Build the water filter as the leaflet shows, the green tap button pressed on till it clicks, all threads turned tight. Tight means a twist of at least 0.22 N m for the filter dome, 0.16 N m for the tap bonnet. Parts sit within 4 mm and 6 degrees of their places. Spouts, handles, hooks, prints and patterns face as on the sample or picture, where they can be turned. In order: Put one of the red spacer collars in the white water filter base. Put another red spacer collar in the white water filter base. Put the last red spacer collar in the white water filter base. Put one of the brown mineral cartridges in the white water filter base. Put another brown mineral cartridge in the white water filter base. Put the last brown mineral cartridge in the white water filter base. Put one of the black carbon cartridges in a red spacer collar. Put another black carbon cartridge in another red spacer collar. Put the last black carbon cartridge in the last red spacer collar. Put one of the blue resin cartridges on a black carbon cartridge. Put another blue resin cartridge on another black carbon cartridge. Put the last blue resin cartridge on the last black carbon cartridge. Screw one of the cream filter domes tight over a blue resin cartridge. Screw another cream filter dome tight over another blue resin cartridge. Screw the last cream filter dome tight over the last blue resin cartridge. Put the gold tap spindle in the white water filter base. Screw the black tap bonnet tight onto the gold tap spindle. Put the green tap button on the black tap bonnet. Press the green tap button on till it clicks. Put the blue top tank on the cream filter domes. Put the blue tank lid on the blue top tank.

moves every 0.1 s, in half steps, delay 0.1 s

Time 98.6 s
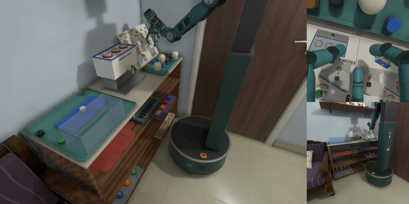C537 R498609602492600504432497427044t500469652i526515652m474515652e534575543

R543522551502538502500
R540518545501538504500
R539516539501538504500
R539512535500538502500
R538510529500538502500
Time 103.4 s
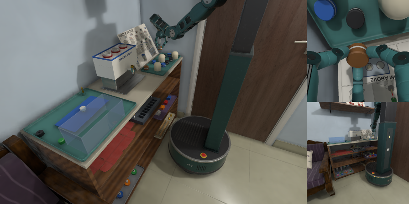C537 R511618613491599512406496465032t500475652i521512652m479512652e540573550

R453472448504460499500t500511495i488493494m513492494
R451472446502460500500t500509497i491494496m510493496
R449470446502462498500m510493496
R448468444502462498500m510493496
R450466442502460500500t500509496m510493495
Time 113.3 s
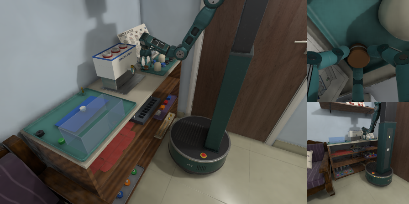C537 R483636549500600500508500400034t500476653i523513652m478513653e544595511

Rt500513494i484491492m516491492
R500496500
R500482500
R500462500
R496436501502498500500
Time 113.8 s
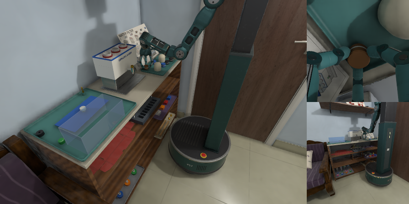C537 R483634549500600500508500400032t500477652i522513652m479512652e544595511

R490414501502496502500
R478400501502492502500
R470398502502488502500
R464396501504486503500
R462398499506484503500
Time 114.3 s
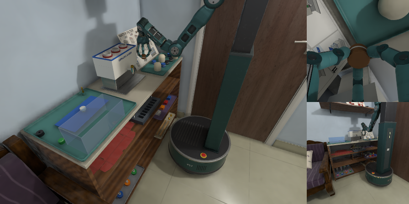C537 R478610550498600502514503401032t500477652i522513652m479512652e536590513

R459400493507484505500
R456402487506484503500
R450408474506482503500
R445416463506482503500
R443428445504484501500
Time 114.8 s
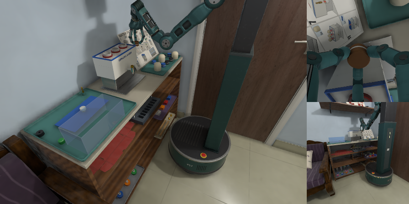C537 R466585546494599508529509405032t500477652i522513652m479512652e520578514

R439440433504486501500
R440456423502488500500
R441468415500492500500
R444480410498496498500
R446488408496500497500
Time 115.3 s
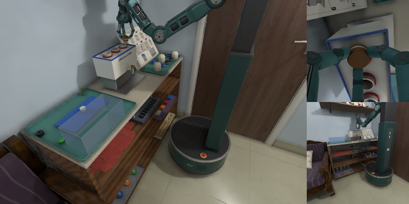C537 R450572527493599509539511408032t500477652i522513652m479512652e508565504

R447496404496502497500
R451502401494502497500
R453504403494504497500
R454502405492504497500
R454504407494504497500
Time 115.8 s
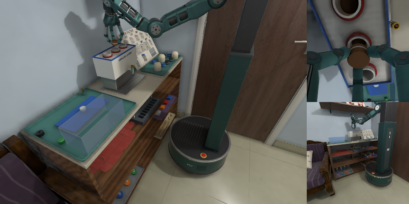C537 R437572502497600505537505407032t500477652i522513652m479512652e501552490

R457508415494504497500
R470514437494504497500
R483518462
R492514485
R498506496
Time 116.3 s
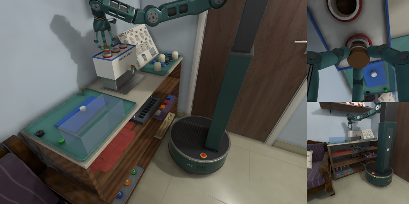C537 R429575484500600500534500406032t500477652i522513652m479512652e497536481

hold
hold
R500504502
R501510504
R501514504
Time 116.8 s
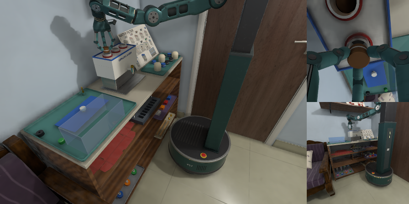C537 R429576485500600500535500406032t500477652i522513652m479512652e497536481

R500512502
R500512500
R502512500
R502512500
R500510500
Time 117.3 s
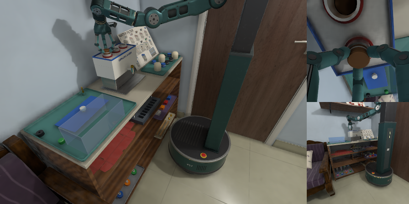C537 R429580485500600500535500406032t500477652i522513652m479512652e497538481

hold
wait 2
Rt500506498i492495497m508496497
Rt500499500i499500500m501500500
Ri501500500m499500500
Rt500499500i501501500m499501500
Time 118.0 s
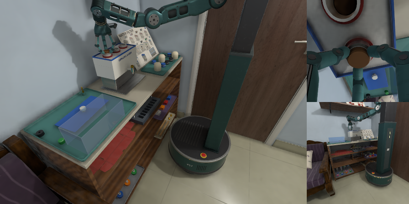C537 R429581485500600500535500406034t500476652i523513652m478513652e498539482

Rt500499500i502501500m498501500
Rt500498500m498501500
Rt500496500i503502500m497502500
Rt500496500i502501500
Rt500497500
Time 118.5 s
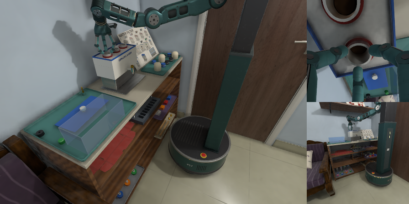C537 R429581485500600500535500406041t500472652i526515652m475514653e498539482

Rt500498500
R500490500
R500472500
R508458515502498502500
R523452541502496502500
R539466570504494503500
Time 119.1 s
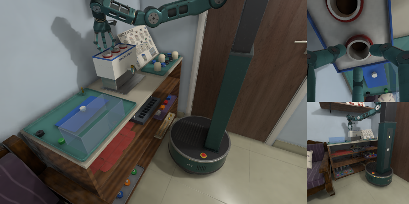C537 R429576486499600501535501406044t500470652i526515652m474515653e497538482

R548488589505492505500
R555510598505492505500
R557516600505492505500
R557516598506494503500
R557514596504496503500
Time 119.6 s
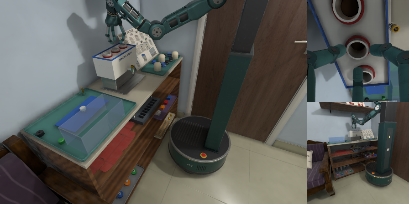C537 R441573508494600504541506409044t500470652i526515652m474515653e504558493

R559514595504498503500
R563516595
R562518593502500502500
R564522591
R566528586500504500500
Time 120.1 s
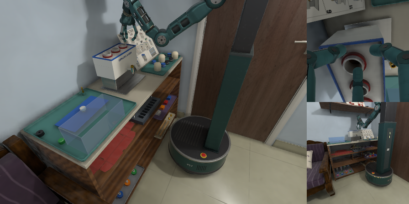C537 R457577533491599507543510410044t500470652i526515652m474515653e513571507

R565534584500508498500
R567538582499508496500
R567540580498508496500
R567542580498510496500
R567544580498512496500
